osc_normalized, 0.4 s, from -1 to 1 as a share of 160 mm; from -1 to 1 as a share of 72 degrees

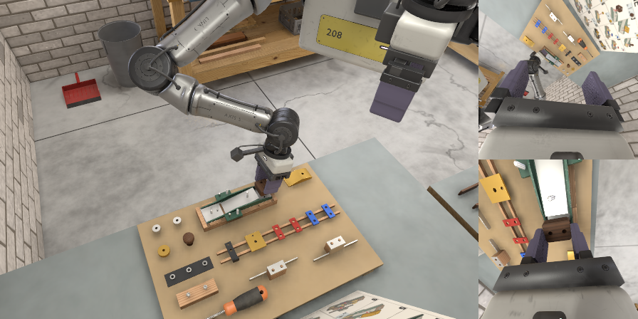R 312 -95 88, 27 -4 -96, -57 -82 -12, 41. L 390 110 533, 0 0 -100, 100 -2 0, 94. Base. Camera 807 115 808, -56 -33 -76, -52 86 0

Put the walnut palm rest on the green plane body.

[-0.006, -0.010, -0.051, 0.000, 0.009, 0.001, 0.22, 0.000, 0.000, 0.000, 0.000, 0.000, 0.000, -1.00, 0.000, 0.000, 0.000]
